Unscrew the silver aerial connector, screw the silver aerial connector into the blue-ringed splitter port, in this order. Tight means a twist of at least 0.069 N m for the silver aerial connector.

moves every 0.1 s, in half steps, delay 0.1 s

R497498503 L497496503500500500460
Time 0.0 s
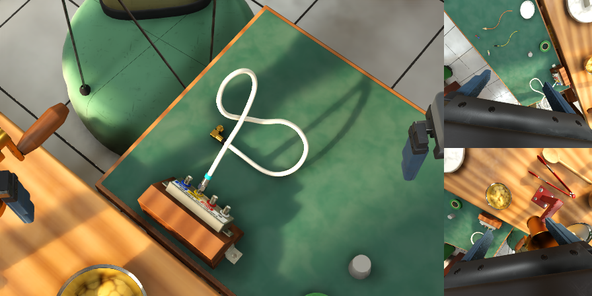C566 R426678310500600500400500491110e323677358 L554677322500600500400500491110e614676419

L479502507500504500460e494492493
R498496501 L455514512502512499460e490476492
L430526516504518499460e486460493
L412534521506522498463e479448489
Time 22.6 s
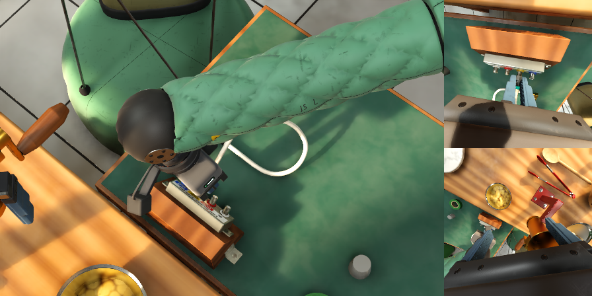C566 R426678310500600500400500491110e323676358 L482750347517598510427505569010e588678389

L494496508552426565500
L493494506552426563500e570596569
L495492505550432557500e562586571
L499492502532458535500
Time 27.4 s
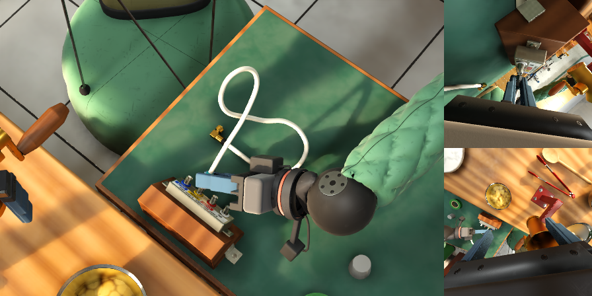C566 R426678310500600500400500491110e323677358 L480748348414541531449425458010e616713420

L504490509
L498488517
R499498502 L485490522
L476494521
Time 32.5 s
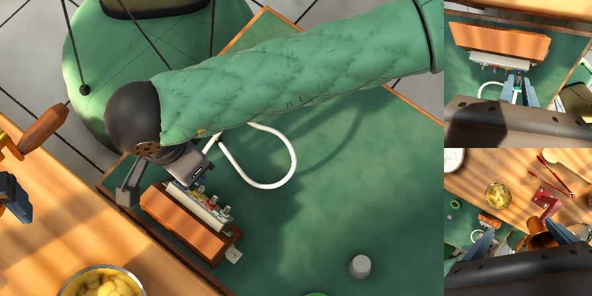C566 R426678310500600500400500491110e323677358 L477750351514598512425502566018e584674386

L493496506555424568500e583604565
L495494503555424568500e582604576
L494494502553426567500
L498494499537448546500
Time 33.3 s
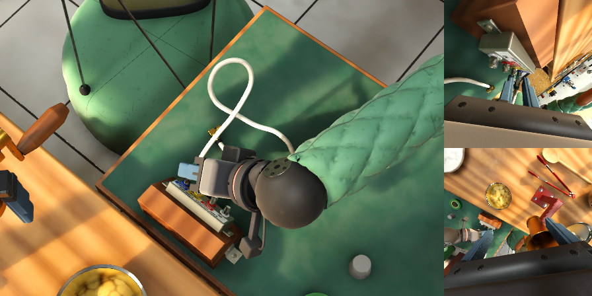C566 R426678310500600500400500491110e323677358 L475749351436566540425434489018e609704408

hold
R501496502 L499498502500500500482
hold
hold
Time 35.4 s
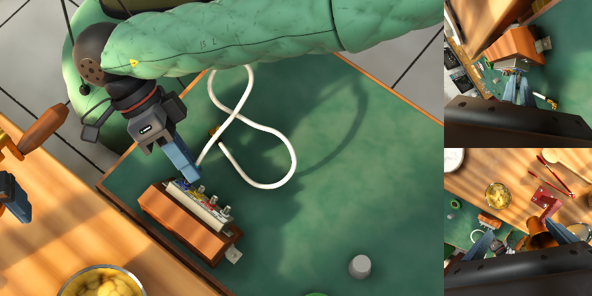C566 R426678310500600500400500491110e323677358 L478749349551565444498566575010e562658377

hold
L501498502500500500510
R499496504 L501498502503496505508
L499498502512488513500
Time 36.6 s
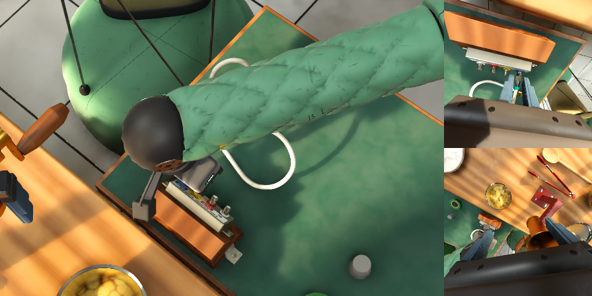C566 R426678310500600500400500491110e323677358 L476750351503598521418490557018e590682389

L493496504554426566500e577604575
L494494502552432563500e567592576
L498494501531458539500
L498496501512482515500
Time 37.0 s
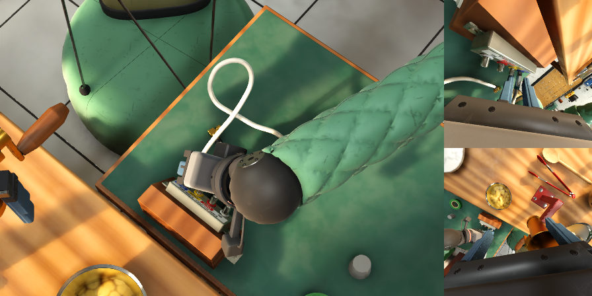C566 R426678310500600500400500491110e323677358 L475749352444572541420439498018e606701405

R494496502
L496498501
hold
R501498502 L501498502
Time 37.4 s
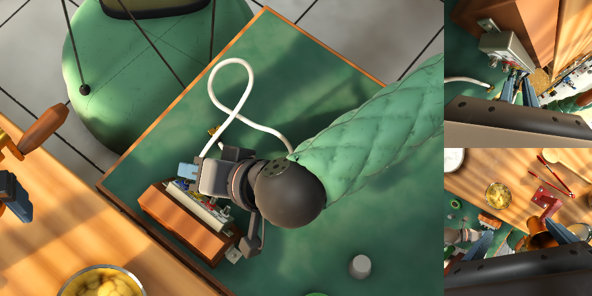C566 R426678310500600500400500491110e323677358 L475749351437566541425435489018e609704408

hold
L499498502
L499498502
hold
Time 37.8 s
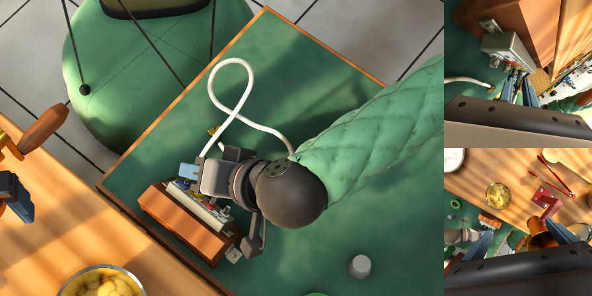C566 R426678310500600500400500491110e323677358 L476749351436566541425435489018e609704408

hold
L499498502500500500482
hold
hold
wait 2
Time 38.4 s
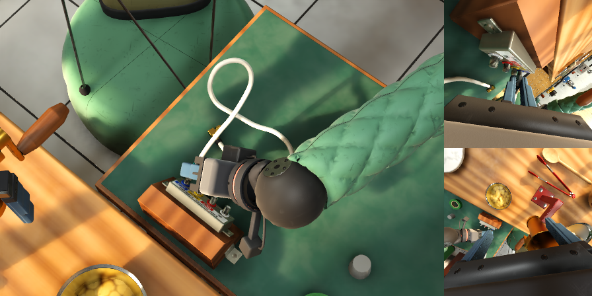C566 R426678310500600500400500491110e323677358 L475749351436566541425434489010e609704408

hold
L501500502497504495500
L502502501476530473500
L504504501457558447500
L504504501448572435500e417410412
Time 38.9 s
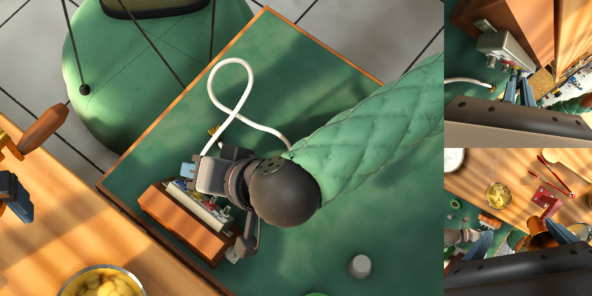C566 R426678310500600500400500491110e323677358 L476750351452578541417445508010e602696400

L506502498446574436500
L506502498446574434500
R499496502 L505500497448574435500e409420435
L505500497447576433500
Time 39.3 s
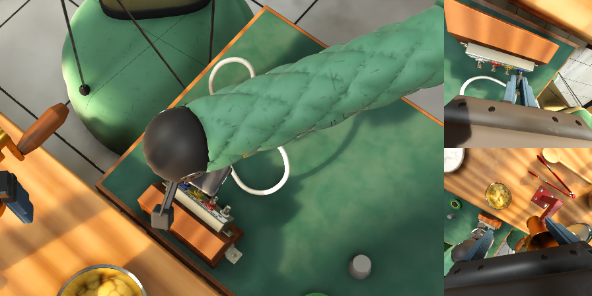C566 R426678310500600500400500491110e324677358 L477750351506598518420494559010e589681389

L505498497450572435500
L505496495450572435500e411432459
R504496501 L501496496453568440500
L499496498472544462500
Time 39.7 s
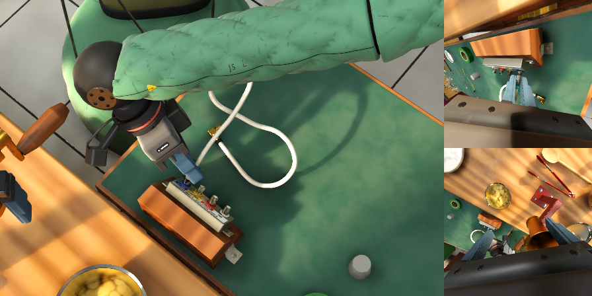C566 R426678310500600500400500491110e323677358 L478750350548580464473553580010e570663379

hold
L501498502
hold
L501498502500500500510
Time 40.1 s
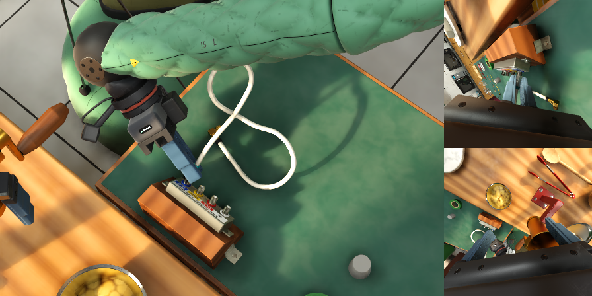C566 R426678310500600500400500491110e324677358 L478749349551566445497565576010e563659377

L499498502503496503508
L499500502509488512500
R501498502 L501502504527464534500
L502502506543442553500e579562527
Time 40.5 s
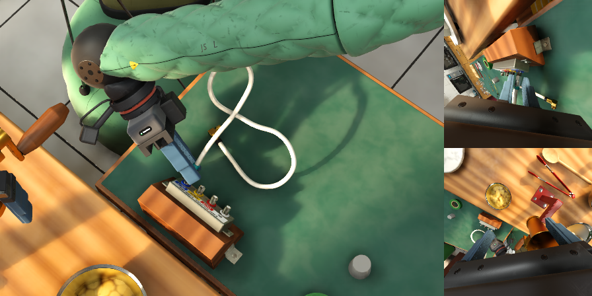C566 R426678310500600500400500491110e323677358 L478750349551569449492563577018e564660377

L500502508549432562500
L498500509552430565500
L496498507554428566500e586590546
L494496508554426566500
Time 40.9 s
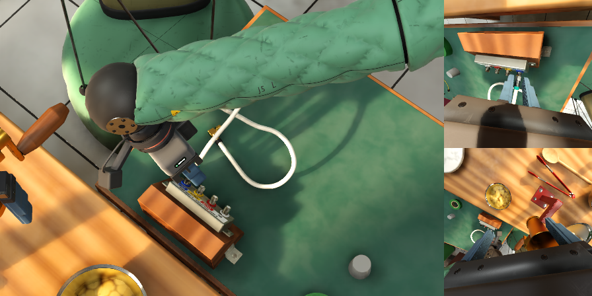C566 R426678310500600500400500491110e323677358 L477750350528596498437520575018e581674384

R501496504 L493496506552428565500
L493496504552428565500e576600563
L493496504553426567500e572600572
L494494502549432562500e565594574
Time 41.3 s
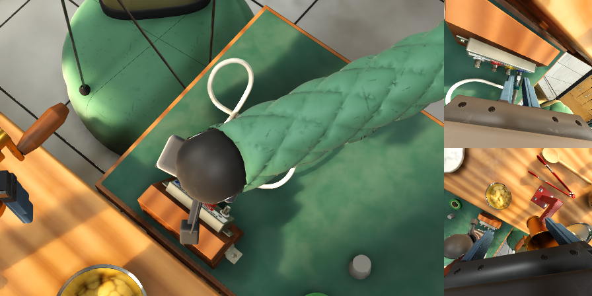C566 R426678310500600500400500491110e323677358 L476750351473589537413461529018e599692396

L498496501531458539500
L498496501512484515500
L494496502503496503500
R494498502
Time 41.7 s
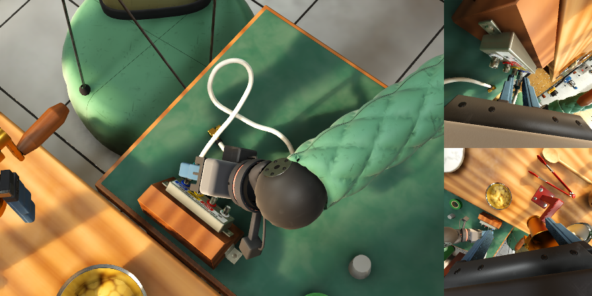C566 R426678310500600500400500491110e323677358 L476749351437566541425435489018e609704407

R499498502 L501498502500500500482
hold
hold
hold
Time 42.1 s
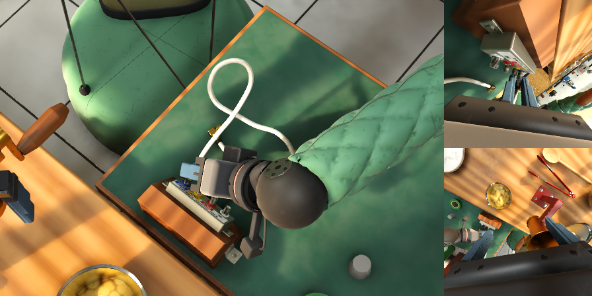C566 R426678310500600500400500491110e323677358 L475749351436565541425434489010e609705408

L501500502498502499500
L501502504482524478500
L503504503460554450500
L502504501448572435500e419410410
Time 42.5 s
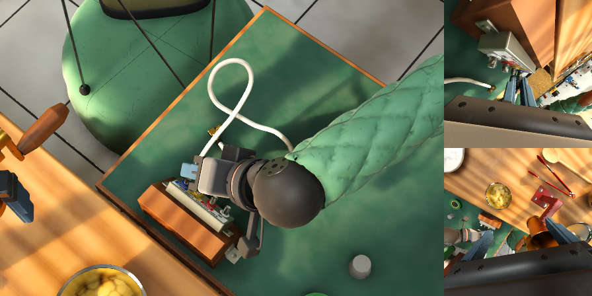C566 R426678310500600500400500491110e323677358 L476749351442571541422438497010e607703405

L504504501448574435500
R501496502 L506504500448574435500
R499496502 L506502498448572435500e409416435
L505500497448574435500
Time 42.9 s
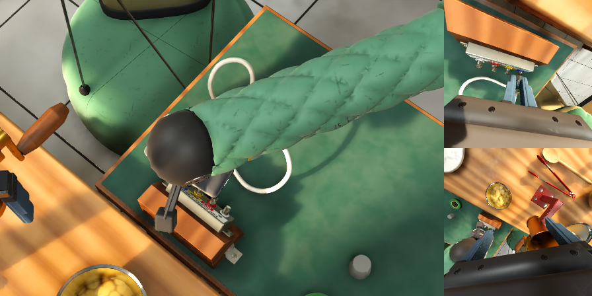C566 R426678310500600500400500491110e324677358 L477750351503598520419491557010e590683390

L505500497450574435500
L505498495450572435500e410438455
L503496495450572436500
L499496498469548459500
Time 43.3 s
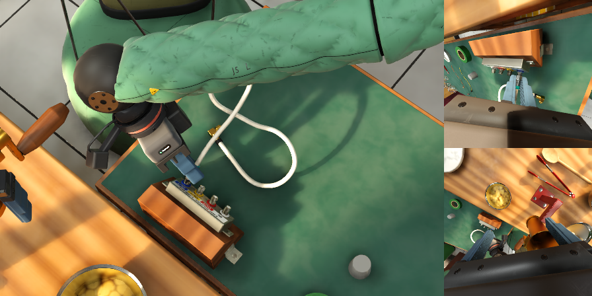C566 R426678310500600500400500491110e323677358 L478750350547582466470551581010e571665379

L500498500487520483500
L501498502
R503496503
L501498502500500500510
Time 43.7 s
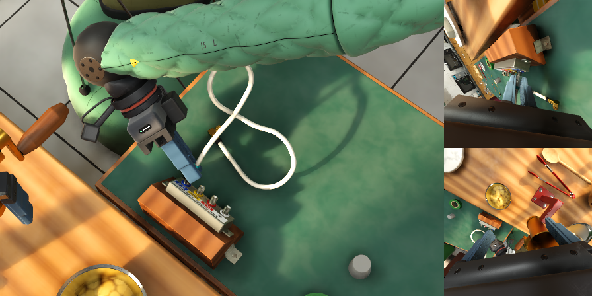C566 R426678310500600500400500491110e323677358 L478749349551565444498566575010e563660377

R501496504 L501498502503498503508e501496502
L499500502508492508500e505490505
L499500504522472527500e528514513
L500502506539446548500
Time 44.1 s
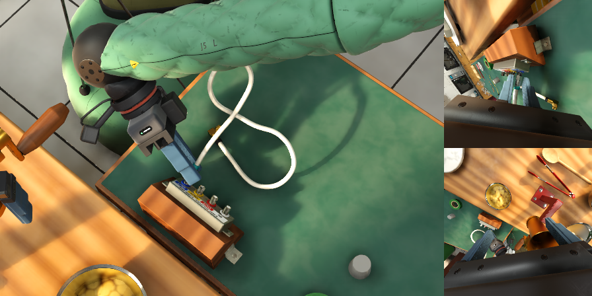C566 R426678310500600500400500491110e323677358 L478750349551568447494564577018e563658377

L502502508549434562500
L500502508552430565500e591580538
L498500507553426567500
L493496506552428565500
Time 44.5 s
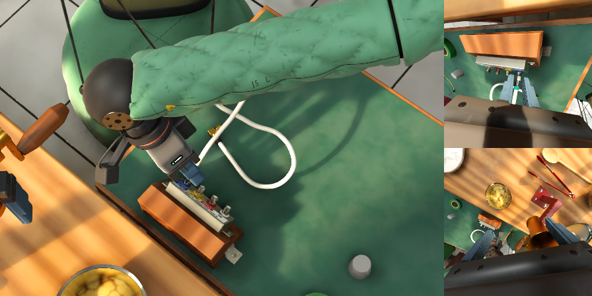C566 R426678310500600500400500491110e323677358 L477751350531595495440524577018e579670384

L493496506552428565500
L493496506552430565500e580600562
L493496506554428566500e578602571
L495494503552428565500e571602575
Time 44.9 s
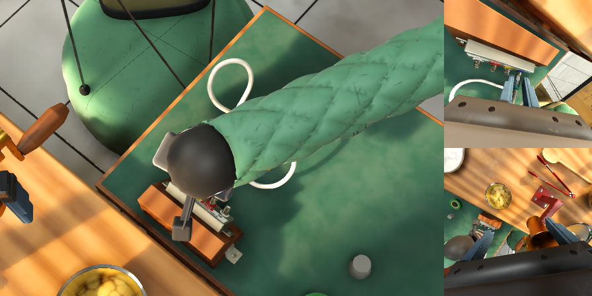C566 R426678310500600500400500491110e323677358 L476750351469587538413458526018e602694399

L498494501537448546500
L498496501518476522500
hold
hold
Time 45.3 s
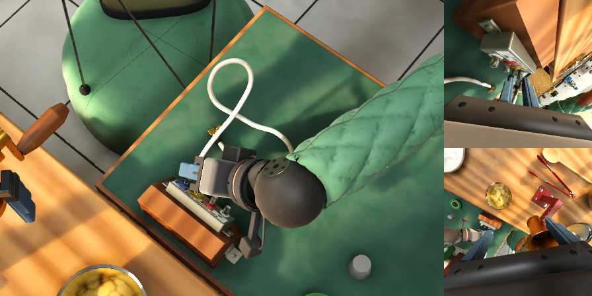C566 R427678310500600500400500491110e323677358 L475749351437566541425435489018e608702407

R497498503 L501498502500500500482
L501498502
R501496502
hold
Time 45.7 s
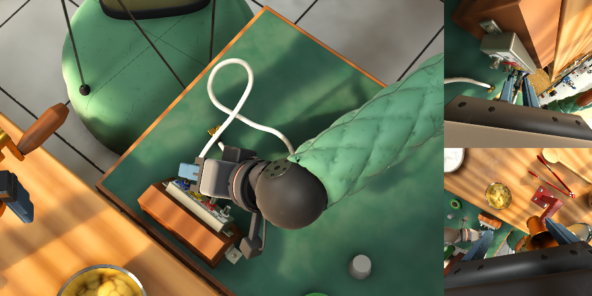C566 R426678310500600500400500491110e323677358 L475749351436566541425434489017e609703408

hold
L501500502484522479500
L503504503461552454500
L502504501449570439500e422412415
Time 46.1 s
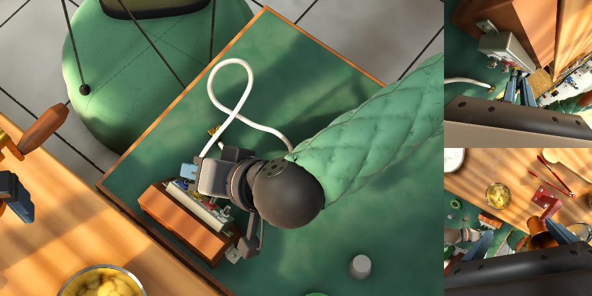C566 R426678310500600500400500491110e323677358 L476750351449575541418442503010e603696401

R497498503 L504504499448572435500
R501498502 L506502498448572435500
R501498502 L506502498446574436500e407414435
L505500497448574437500
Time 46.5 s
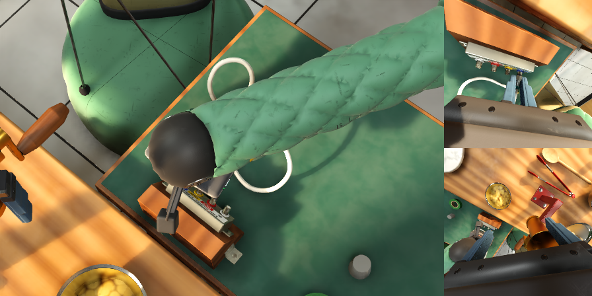C566 R426678310500600500400500491110e323677358 L477750351503598521418490556010e590680390

L505498497447576433500
L503498495447574433500
L503496495450572436500e406436463
L499496498466552455500
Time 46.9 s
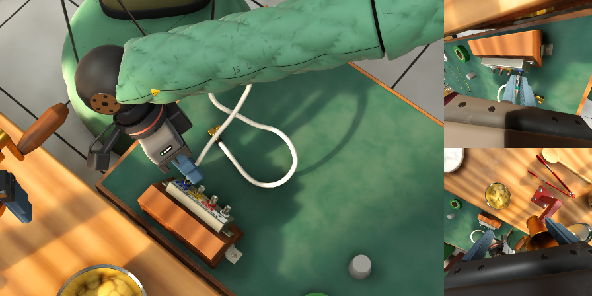C566 R426678310500600500400500491110e323677358 L478750350546583468468550581010e571663380

L500496500487522481500
hold
R503494503
L499498502500500500510
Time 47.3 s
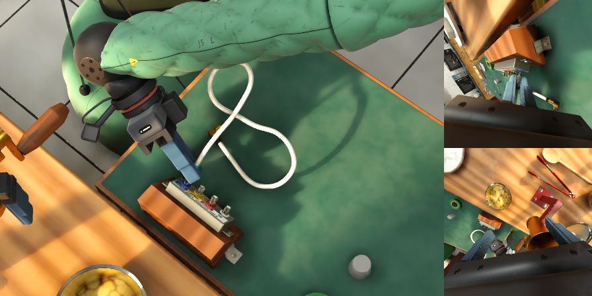C566 R426678310500600500400500491110e323677358 L478749349551565444498566575010e562656377

R501496504 L499498502503496503508
L499498502506492509500
L501500504522472527500
L502502506539448548500
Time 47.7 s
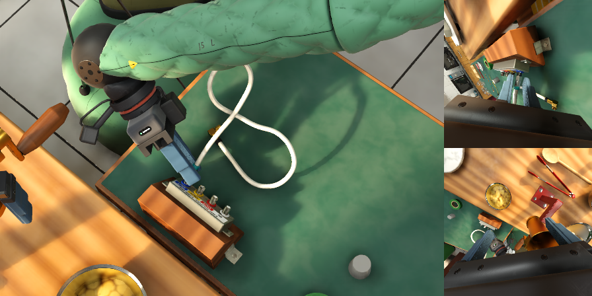C566 R426678310500600500400500491110e323677358 L477750349551568447494564577020e563657377

L502502508549434560500e582574530
L498502509552428565500e588582537
L496500507552428565500e587590541
R499496504 L496498507554426566500
